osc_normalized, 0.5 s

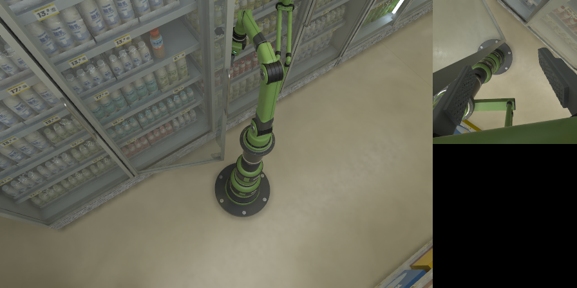R 205 -253 116, 24 7 -97, 14 -99 -3, 84. Camera 71 613 1167, 8 -39 -92, -98 -21 0

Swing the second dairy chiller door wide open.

[0.005, 0.306, 0.005, 0.192, -0.074, 0.281, -0.62]
